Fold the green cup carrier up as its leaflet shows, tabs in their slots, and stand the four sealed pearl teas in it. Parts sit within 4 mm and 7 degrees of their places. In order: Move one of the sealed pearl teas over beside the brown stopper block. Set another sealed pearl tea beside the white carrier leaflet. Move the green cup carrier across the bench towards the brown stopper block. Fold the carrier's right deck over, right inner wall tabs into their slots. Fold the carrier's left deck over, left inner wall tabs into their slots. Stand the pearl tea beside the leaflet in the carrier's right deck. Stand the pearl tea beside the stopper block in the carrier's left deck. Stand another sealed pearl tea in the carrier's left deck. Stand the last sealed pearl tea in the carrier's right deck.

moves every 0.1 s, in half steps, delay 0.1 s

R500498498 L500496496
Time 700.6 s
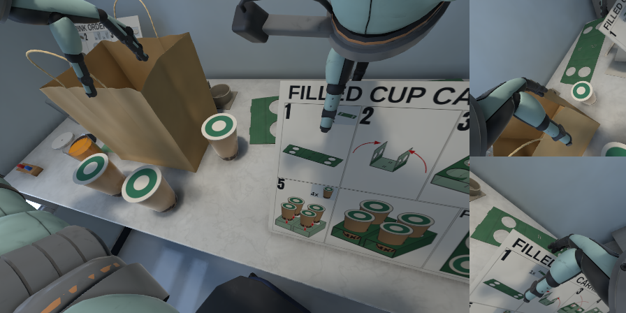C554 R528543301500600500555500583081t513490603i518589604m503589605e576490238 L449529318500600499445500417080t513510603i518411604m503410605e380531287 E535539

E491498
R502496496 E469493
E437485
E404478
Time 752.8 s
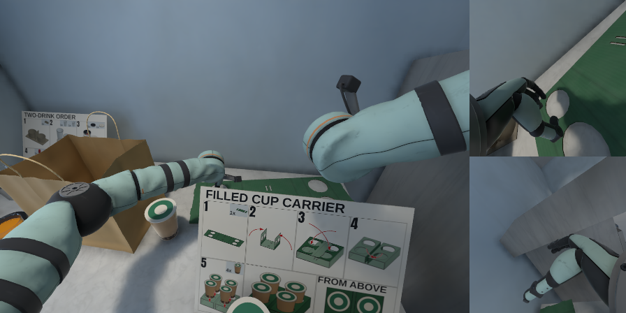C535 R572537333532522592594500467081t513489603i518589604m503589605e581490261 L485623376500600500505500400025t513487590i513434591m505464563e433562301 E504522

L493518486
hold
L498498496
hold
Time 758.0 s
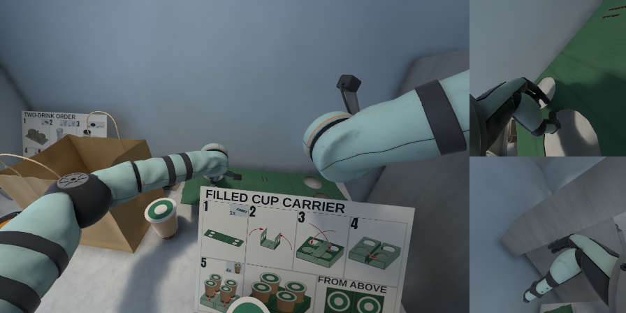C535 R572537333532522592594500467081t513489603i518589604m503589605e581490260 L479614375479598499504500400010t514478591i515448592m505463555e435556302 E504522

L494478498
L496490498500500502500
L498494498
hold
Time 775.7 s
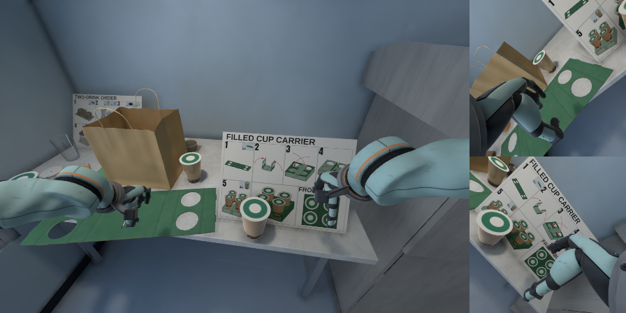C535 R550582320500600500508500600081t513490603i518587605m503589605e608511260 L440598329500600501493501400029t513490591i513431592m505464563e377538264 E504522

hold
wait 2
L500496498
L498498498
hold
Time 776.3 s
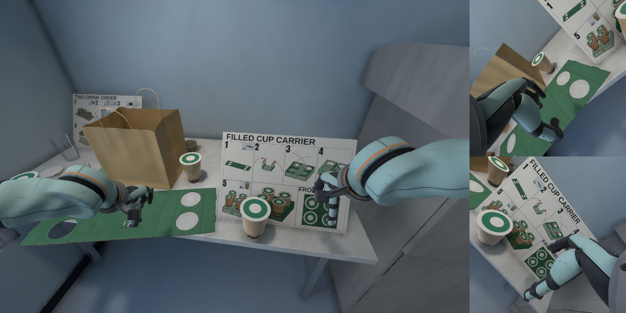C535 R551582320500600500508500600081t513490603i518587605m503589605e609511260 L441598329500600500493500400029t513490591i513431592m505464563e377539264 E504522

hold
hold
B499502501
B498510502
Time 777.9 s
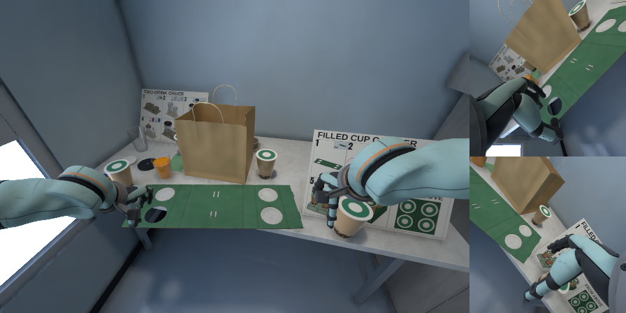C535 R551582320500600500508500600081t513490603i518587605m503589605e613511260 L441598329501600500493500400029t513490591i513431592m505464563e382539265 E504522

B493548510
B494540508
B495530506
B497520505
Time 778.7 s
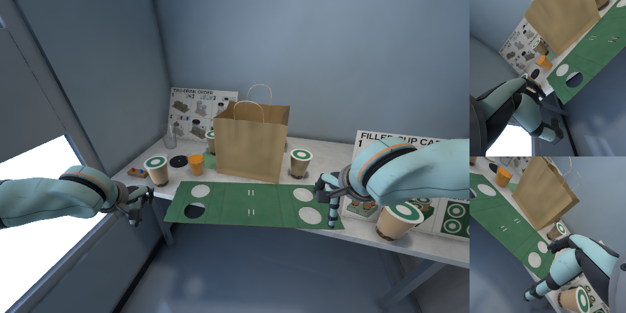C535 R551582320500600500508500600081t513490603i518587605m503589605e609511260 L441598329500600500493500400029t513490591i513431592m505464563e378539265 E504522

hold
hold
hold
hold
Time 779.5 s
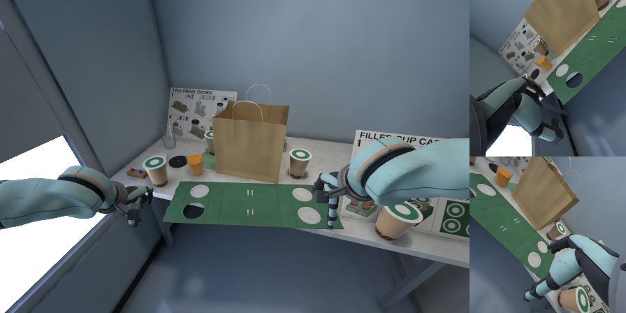C535 R550582320500600500508500600081t513490603i518587605m503589605e608511260 L441598329500600500493500400029t513490591i513431592m505464563e377539264 E504522

Rt500499500i496502499m501453473
Rm502459460
Ri498502499m501478466
hold
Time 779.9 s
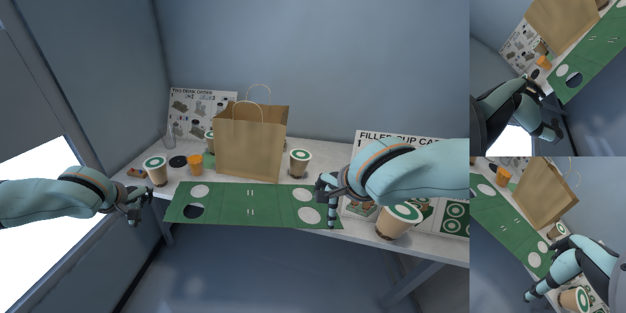C535 R550582320500600500508500600062t513489603i514588604m504539574e609511260 L441598329500600500493500400029t513490591i513431592m505464563e377539264 E504522

Rm501499493
hold
Rm500500499
Lt501502504i500497505m500500505
Lt502508511i501489512m499494522
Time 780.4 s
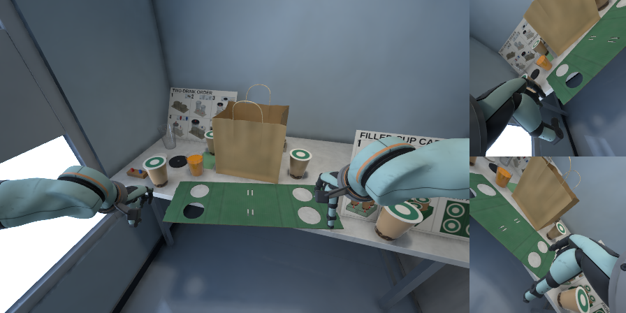C535 R550582320500600500508500600060t513489603i513587605m505537562e609511260 L441598329500600500493500400029t513490591i513431592m505464563e377539264 E504522

Lt501515513i503483512m498473538
Lt499518508i504487507m499453535
Lt501512503i504492501m499457520
Lt499506499m500473504
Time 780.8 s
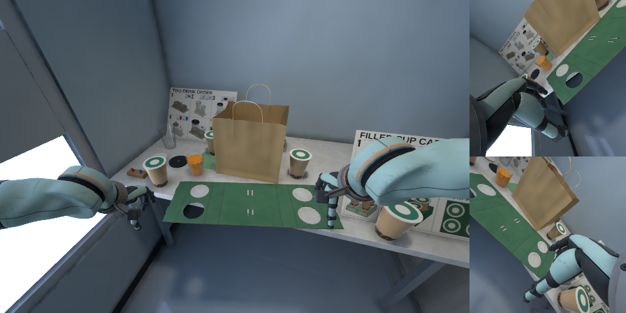C535 R550582320500600500508500600060t513489603i513587605m505537563e609511260 L441598329500600500493500400064t514504604i515414605m504441601e377539264 E504522

Lm500487500
hold
Lt499501500m500496500
hold
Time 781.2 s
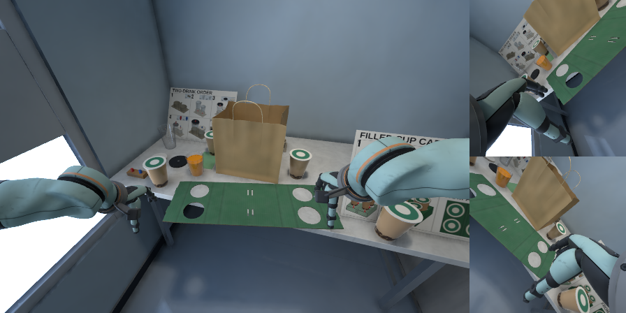C535 R550582320500600500508500600060t513489603i513587605m505537563e609511260 L441598329500600500493500400080t513510603i518411604m503412605e377539264 E504522

hold
R507508512t500505502i500494501 L514502507500500496500t500499500i500501500m500501500
R514524527t500509500i500489494 L533508516500500492500
R523546551t500512496i500488491 L558516533501500484500
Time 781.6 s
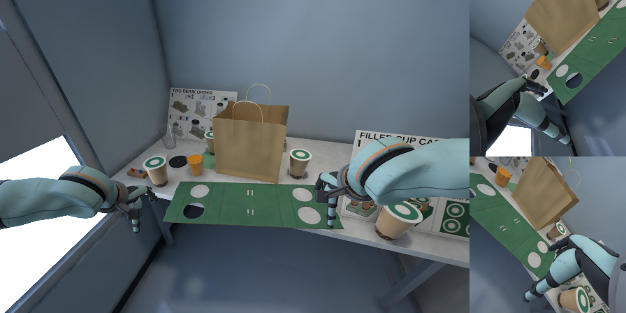C535 R551583322500600500508500600058t513490603i513585605m505537563e609512261 L442598330502600500493501400080t513510603i518411604m503410605e378539266 E504522

R530562570t500510494i500492488 L581522546501500478500
R535572582t500507494i500492489 L593528553501502474500
R539574586t501502493i500497494 L599530555502502472500
R539576588502498500500i500497497 L599530555502500472500
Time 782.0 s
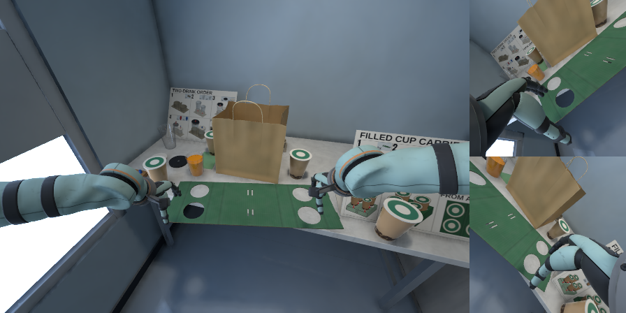C535 R556596336500600499508501600035t512506605i513570594m505537563e606520269 L458604340516599500492502400080t513510603i518412604m503411605e386547277 E504522

R537576588t499501488i500498500e471564552 L601530557502500472500
R537576584t499503493e465564550 L601530557502500472500
R534574578t500503495e462570546 L599530557502500472500
R525570561t500504498e466572538 L597532555502500472500
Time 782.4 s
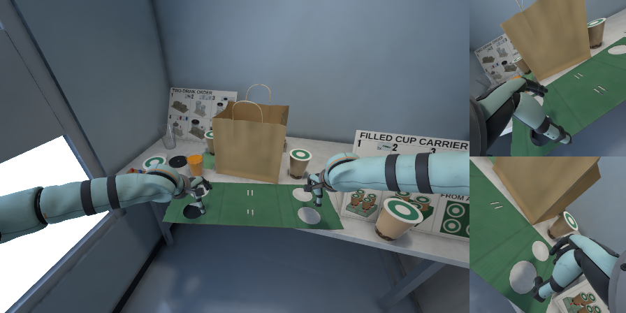C535 R563613356500600498507502600031t513508593i513566592m505537563e600533279 L480611354536593501492504400080t513510603i518412604m503411605e400559289 E504522

R516560541t500501500i500498499e471562526 L593532551502500472500
R509544520504500500500t500505500i501493498m500500498e479544517 L574536540503500478500
R502526504t500502499i500501500m501500500 L552538527503500484500
R498510498i500502501 L527530515503500490500
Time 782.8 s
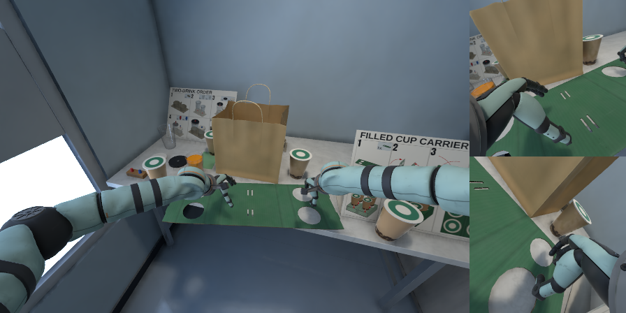C535 R567627366500600499507501600026t513511592i514563591m505537562e594545284 L499619365552585501493506400080t513510603i518412604m503411605e416570295 E504522

Rm500500501 L508520504
Ri500501500 L500510500
L500502498
hold
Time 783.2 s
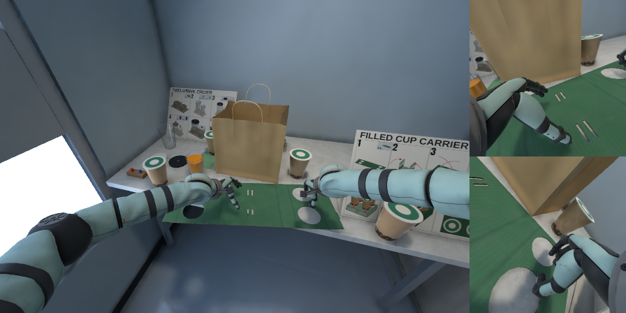C535 R567629367500600500507500600026t513513590i513565592m505537562e593547285 L503624368556583502493508401080t513510603i518412604m503411605e421575296 E504522

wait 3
R498496496
hold
R498496496
hold
L498496496
hold
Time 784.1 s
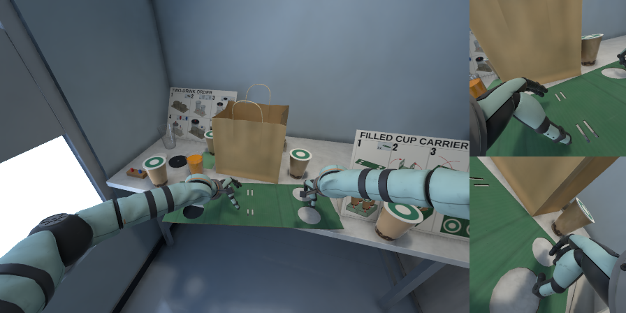C535 R567629366500600500507500600026t513513590i513565591m505537562e593547285 L503624368556583503493508401080t513510603i518412604m503411605e421575296 E504522

hold
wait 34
R498504498 L500498498
R498514498
R500524496 L498500496
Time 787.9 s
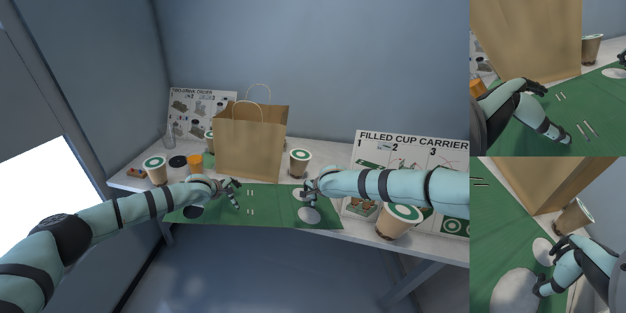C535 R567629367500600500507500600026t513513590i513565591m505537562e593547285 L503624368556583503493508401080t513510603i518412604m503411605e421575296 E504522

R500530496 L498500496
R500524498 L500500496
R498518496t501502500i500497500 L500500496
R498510496t501508500i501492500 L498500496
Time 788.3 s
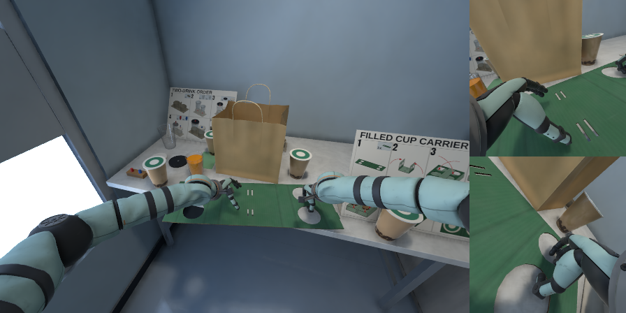C535 R567635367500600500507500600026t513513590i513565591m505537562e592551286 L503625368556583503493508401080t513510603i518412604m503411605e421576295 E504522

R498506496t501511500i501488501 L498500496
Ri501489501 L500502498
Rt501506500i500496501 L500502498500502500500
Rt501504500i500496501 L500502498
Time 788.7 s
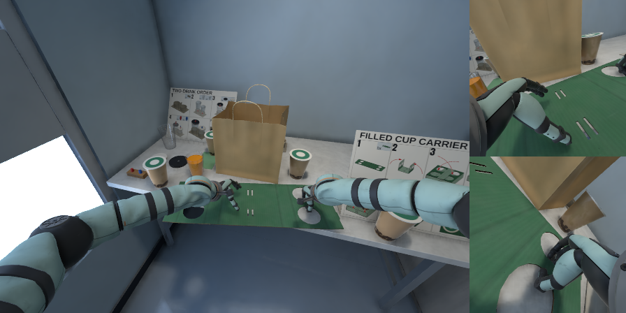C535 R566636367500600500507500600012t514522590i515555591m505537562e592553287 L503626368556583503493508401080t513510603i518412604m503411605e421576296 E504522

Rt500495500i500499500 L500500498
Rt500497499i501496499m500500498 L500500498
Rm500500497 L500500498
Rt500498500i500498500 L500500496
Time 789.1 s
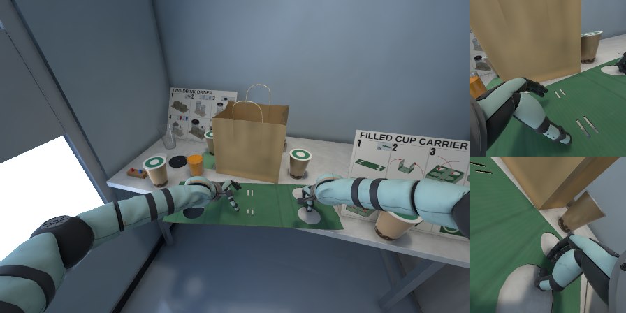C535 R566636367500600500507500600011t514521590i515554590m505537562e591553286 L502627368556583502492508401080t513510603i518412604m503411605e422576296 E504522

Rt500501500i500496500m500500497 L500500496
L498500496
Rm500500498 L498500496
Rt500503500i500495500 L500502498
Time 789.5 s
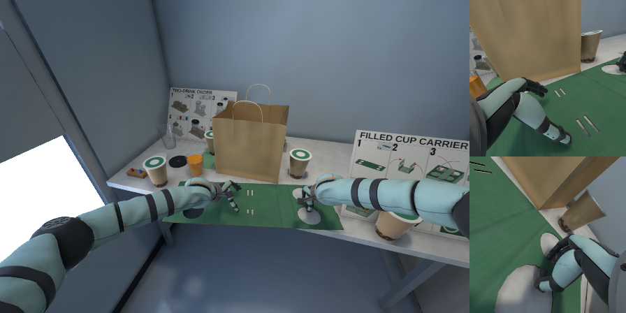C535 R566636367500600500507500600012t514520590i515552590m505537558e591553286 L502628368556583502492508401080t513510603i518412604m503411605e421577295 E504522

R502502494i501494499m500500498 L500504498500502500500
R502500492t500504499 L500506496
R501500490i501492497m500500498 L500506498
R499498488500502500500t500504498m500500498 L502508498e508500502
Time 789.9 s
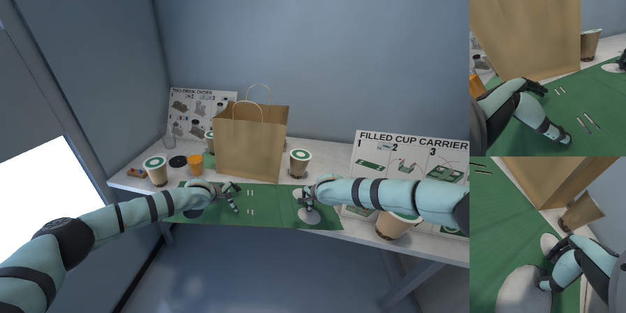C535 R566636367500600500507500600011t514522591i515553591m505537556e592552286 L502629368556583502491508401080t513510603i518412604m503411605e422577295 E504522

R499498486500504500500 L500510496e508502502
Rt500505497i502491496m500501498 L500510496e510506499
R500496492500500496500 L500512496e510508499
R498492494497500490500 L500510496e510508499
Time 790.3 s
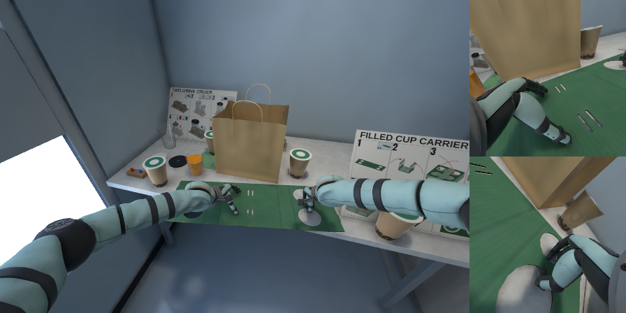C535 R566636365500600500509500600010t514522591i515553592m505537554e593551286 L502632368556583502491508401080t513510603i518412604m503411605e422578295 E504522

R496486496497500482500 L500512496e510508499
R492476498496500472500
R490472501496500464500 Lt498499500
R486468501494500460500 L502510498t497499500
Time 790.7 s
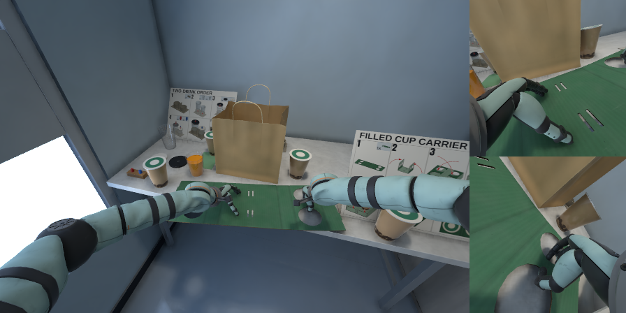C535 R566634365513599499509500600010t515523591i515553592m505538553e589549288 L502633368556583501491507401080t515510603i518412604m505411605e423578296 E504522

R484464501494500458500e439480523 Lt496499500m498501500
R480462501494500458500 Lt496498500
R476460503494500458500 Lt495498500m497500500
R472462504494500460500 Lt495497500m497500501
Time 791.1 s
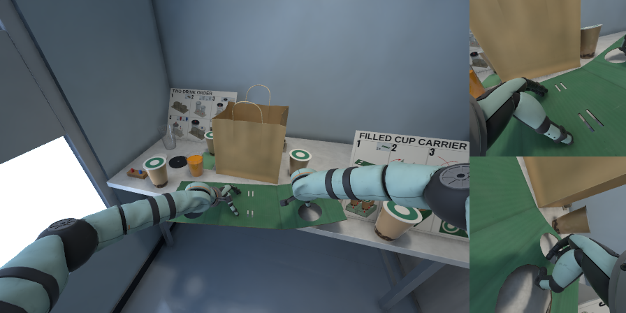C535 R565627365542591496509500600010t514523591i515553592m505538553e578545292 L502633368556583501491507401080t515511603i518412604m505411605e423578296 E504522

R466462504494498464500
R462464504494498468500 Lt495496500m497501501
R460468504497500474500 Lt495495500
R468476502497500482500 Lt495494501
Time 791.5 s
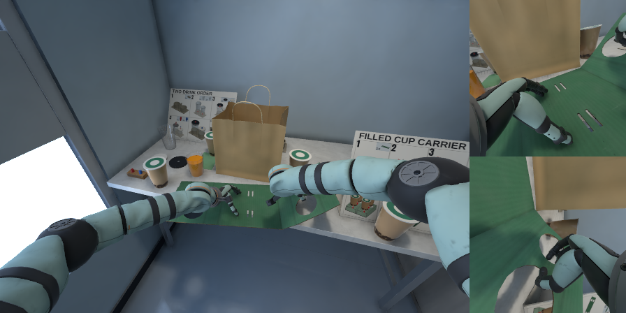C535 R560619366565576494509500600010t514523591i515553592m505538553e566544294 L502633368556583501491507401080t514510603i518412604m504411605e423578296 E504522

R480488501 Lt495493501
R500500500500500504500 L502512500502498500500t494493501
R514512497501500512500t500503498i501492496 Lm498502501
R522518497501498518500t500501500i500497499
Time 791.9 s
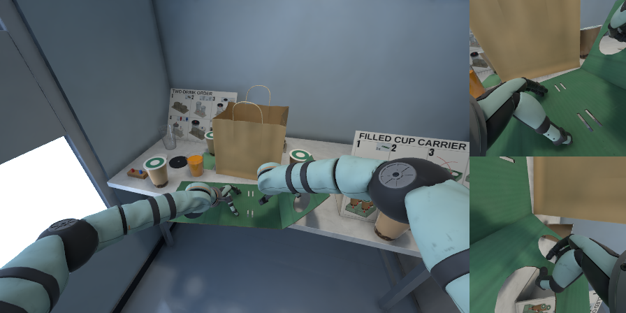C535 R557616367570571494509499600010t514523591i515553593m505538553e562545295 L502633368557582501491508401080t514510602i518412604m504410605e423578296 E504522

R522518495501498522500t500499500i500501500
R518516497503500522500t500498500i500502500 Lm498503500
R514510497503500522500t500497500i500504500m500500501 L500512500t493493501
R508498500503500526500t499493500i499509499m500499504e532486492 Lm498504500
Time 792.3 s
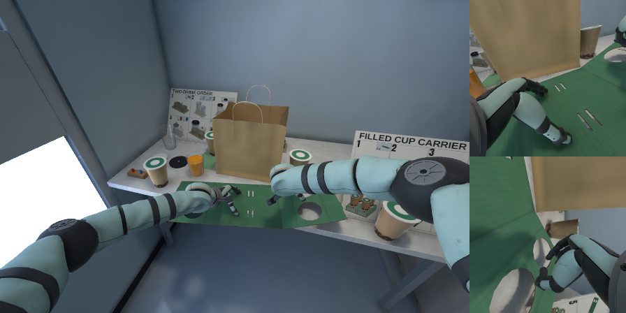C535 R561621366559581495509500600011t514522591i515554593m505538553e570544294 L502633368557582501491507401080t514510603i518412604m504410605e423578296 E504522

R502484500504500528500t500495500i499507499m500499506
R494480500503500526500m500499506
R492480500501500520500m500500505
R496486500501500512500t500501500m500500503 Lm498504501
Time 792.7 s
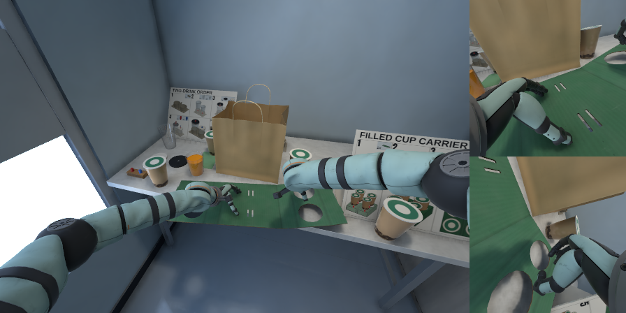C535 R560619366542591497509500600020t513516591i514562592m505537559e577540291 L502632368557582501491507401080t514510603i518412604m504410605e423578296 E504522

Rm500500502 Lt492493500
hold
Lt492494500m498505501
hold
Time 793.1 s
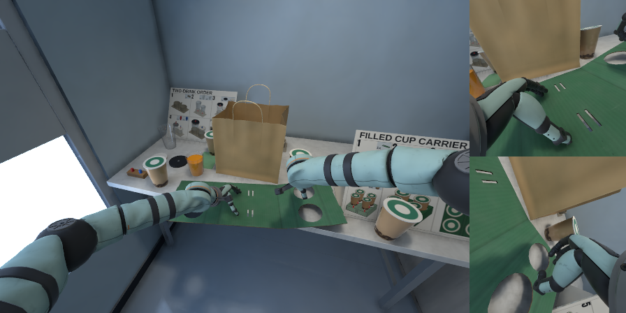C535 R560617366537593497509500600019t513517591i514562592m505537562e579539291 L502632368557582501491507401080t513510602i518412604m503410605e423578296 E504522

hold
R500500500 Lt492494500
R502502502 Lm498506501
Lt491494500
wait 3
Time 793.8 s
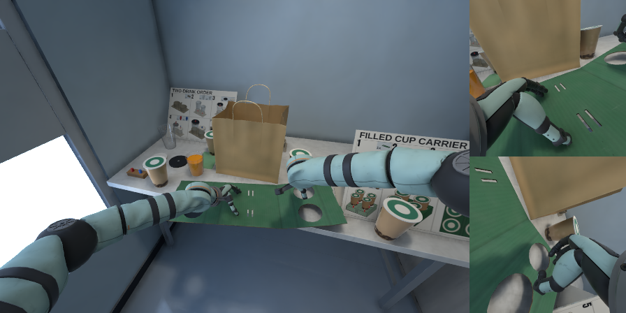C535 R560618366537593497509500600019t513517591i514562592m505537562e579539291 L502632368557582501491507401080t513510602i518412604m503411605e423578296 E504522

hold
Lm499506501
Lm499506502
hold
hold
Lt491493500m499506501
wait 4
Lt490494500
hold
hold
Lt490493500
hold
Lm500506500
hold
hold
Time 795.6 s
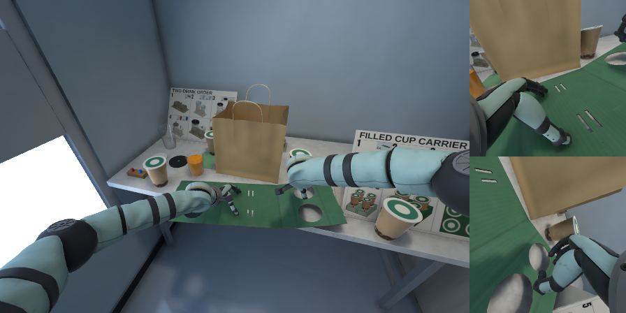C535 R560618366537593497509500600019t513517591i514562592m505537562e579539291 L502632368557582502492508401080t513510602i518412604m503412606e423579296 E504522

Lt491494500
hold
Lm499503501
hold
Lm498502501
hold
hold
Lt492494500m498501500
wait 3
Lm498501501
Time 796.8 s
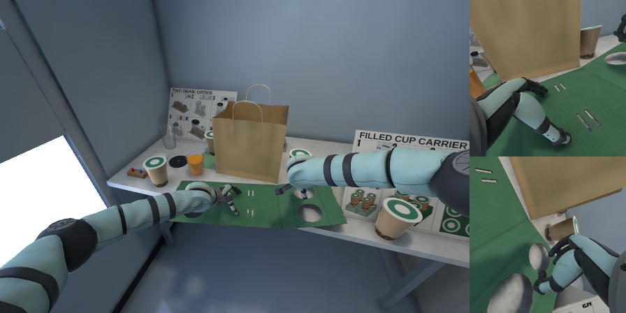C535 R560618366537593497509500600019t514517591i514562592m505537562e579539291 L502632368557582501491507401080t513509602i518412604m504413605e423578296 E504522

Lm498500501
hold
Lt493495500
hold
Lm498499500
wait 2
Rt500498503i500503505m500500504
Rt501491510i500511512m499502518 Lm498498500
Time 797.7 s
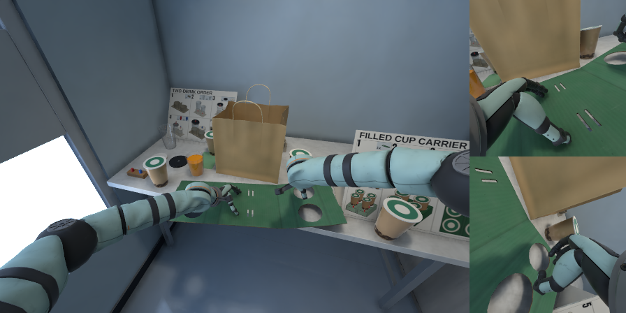C535 R560618366537593497509500600020t513517591i514562592m505537562e579539291 L502632368557582501491507401080t513509602i518412604m504412606e423578296 E504522

Rt501481513i502521512m498519535
Rt501476509i503522506m498546537
Rt499481503i504514501m499545524 Lt494495500
Rt498490499m500535507 Lm498498499
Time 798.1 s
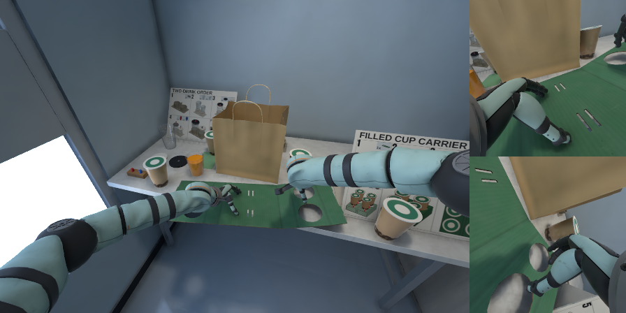C535 R560618366537593497509500600067t514496605i515586604m503565603e579539291 L502632368557582501491507401080t513509602i518412604m504412606e423578296 E504522

Rm500517500
Ri501500500 Lm498497499
hold
hold
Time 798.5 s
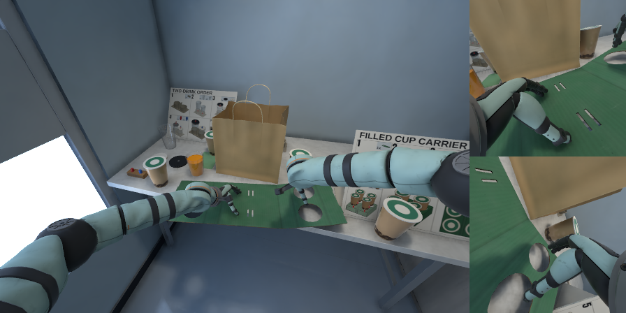C535 R560618366537593497509500600081t513490603i518589604m503590605e579539291 L502632368557582501491507401080t514509602i518412604m504411605e423578296 E504522

hold
Lt494496500m498499501
hold
R504498494500496502500t500504501i500492501m500495500
R511494477505486510500t500509501i500487501m500490500
R524486455509472520500t500514501i500486501m500488500
R540480426514452531500t500513500i500490500m500488500
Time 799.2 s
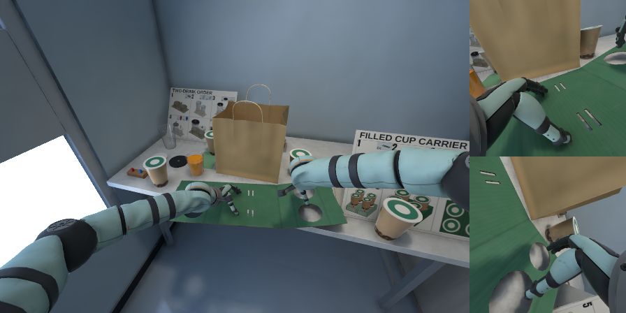C535 R561617364534594500504499600077t513494604i518581605m503585605e584537289 L502632368557582501491507401080t514509602i518412604m503411605e423578296 E504522

R549476405518438539500t500510500i500495500m500490500 Lm498499500
R551480399522432537500t500504500i500497500m500495500
R543494408527432521500t500503500m501500500
R530518426538438490500t500508500i500495500m500499500
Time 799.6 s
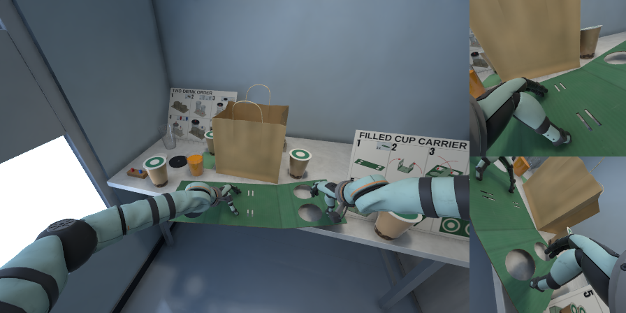C535 R570613347506598521465482592052t513507605i518572605m503572605e614535267 L502632368557582501491508401080t513509602i518412604m503411605e422578296 E504522

R519540447550446463500t500501500i500499500m500499500
R516552463557454449500t500499500m500498500
R515550473555464447500i500502500 Lm498500500
R511540481544474460500m500499500
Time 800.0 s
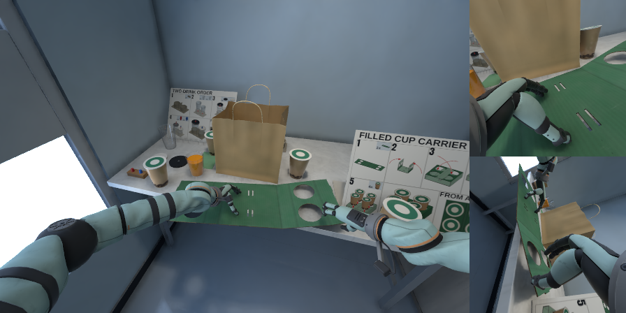C535 R575619336509582556426468559048t513510605i518569606m503572605e628553249 L502632368557582501491507401080t513509602i518412604m503411605e423578296 E504522

R505526488529484474500
hold
hold
Lm499501500
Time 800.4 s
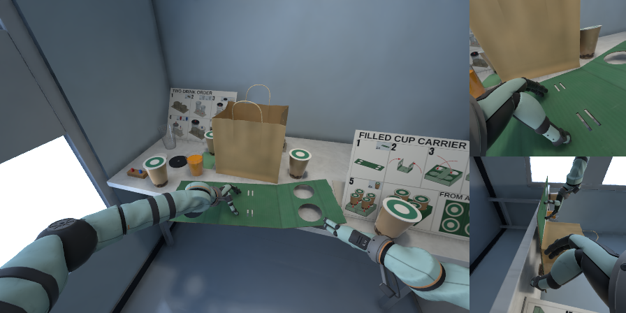C535 R577625334515565575413472541050t513509605i518570606m503571605e630566241 L502632368556583501491507401080t513509602i518412604m503411605e422578296 E504522

hold
Lm499501501
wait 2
R498498502
hold
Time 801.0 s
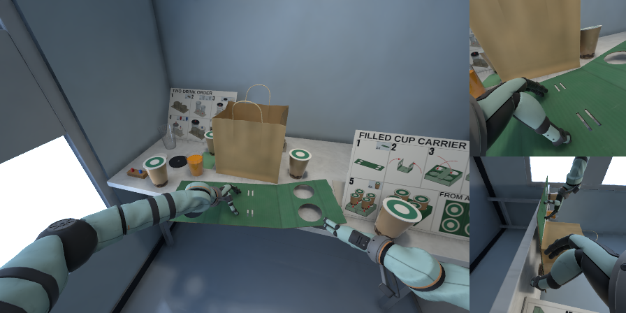C535 R577625334515565575413472541050t513509605i518570606m503571605e630566241 L502632368557582501491507401080t513509602i518412604m503411605e423578296 E504522

hold
hold
hold
Lm499501500
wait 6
Lt495496500m499502500
Lm499502501
hold
hold
hold
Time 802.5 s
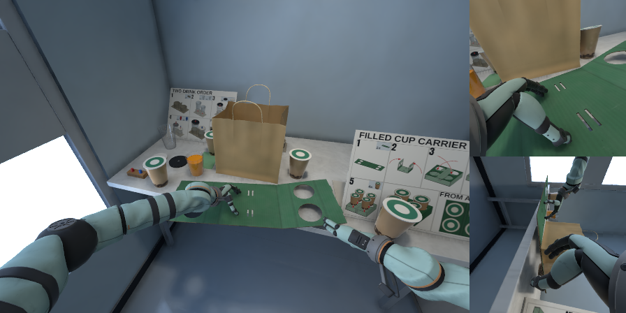C535 R577625334515565575413472541050t513509605i518570606m503571605e630566241 L502632368557582501491507401080t514509602i518412604m504411605e423578296 E504522

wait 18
Lm498502500
hold
hold
hold
R498500508
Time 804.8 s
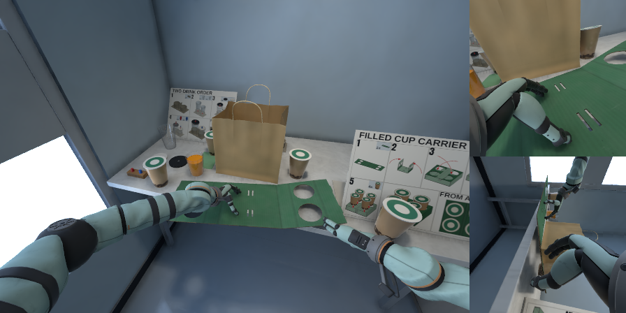C535 R577625334515565575413472541050t513509605i518570606m503571605e630566241 L502632368557582501491507401080t514509602i518412604m503411605e423578296 E504522

R497500520
R494496530504500498500
R490488537508498494500t500502500i500498500m500497500
R484470529517498487500t500504500m500499500e491496525
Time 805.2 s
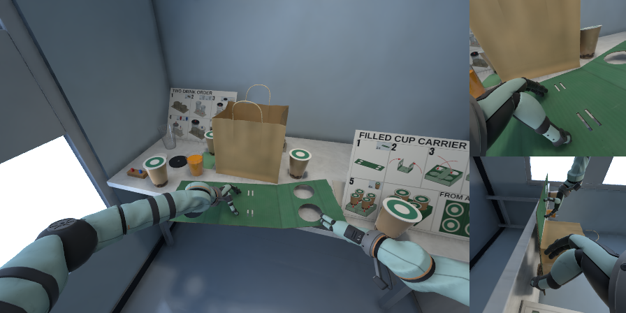C535 R576624339515563576413472541050t513509605i518570606m503571605e629567244 L502632368557582501491507401080t514509602i518412604m503411605e423578296 E504522

R473450517529498478500t501514498i500491499m500495499 Lm499503501
R462436506537496472500t502526494i499483497m500491498
R454430499542494468500t502528493i499482497m500490498
R446434499548494465500t502524491i499484496m500491498
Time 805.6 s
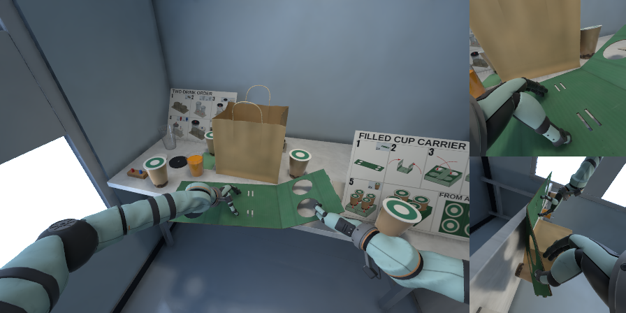C535 R570613342522540589408479532022t514526602i517557604m503563604e628566248 L502633368557582501491507401080t514509602i518412604m504411605e423578296 E504522

R440440503550494465500t501512496i500493498m500496499
R432448506550494465500t500511496i500489497m500490499 Lm498503501
R424456506550494463500t500512495i500487495m500490498e470536542
R420466508548494463500t500515493i500485494m500491498e463538550
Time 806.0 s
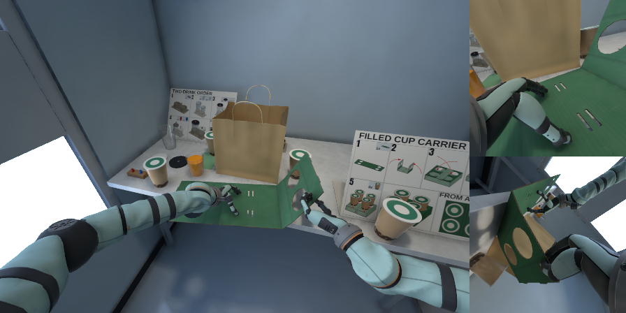C535 R556599342522498597403492522001t516538599i517550603m503554603e624572252 L502633368557582501491507401080t514509602i518412604m504411605e423578296 E504522

R422474510546494467500t500516493i500484494m500493499e460544544
R450484507529496480500t499511495i500487496m500496500e470558510
R482492501t498507498i499491498m500498501e482572469
R498496498502500498500t497502500i498495499m500500501e483582451
